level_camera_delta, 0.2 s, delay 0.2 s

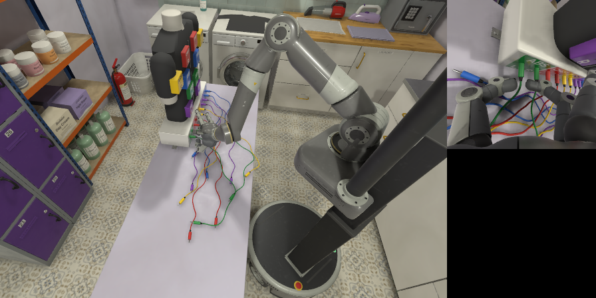R -102 840 784, -55 66 51, 10 -55 83, 14, tips 0 -20 158, 30 124 157, 0 17 160, -30 125 157. Base. Camera 887, 3 76 64, 100 -3 0

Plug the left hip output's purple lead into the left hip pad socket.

R514472445500472490499t500501500i500500500m500500500r500500500 B500500500
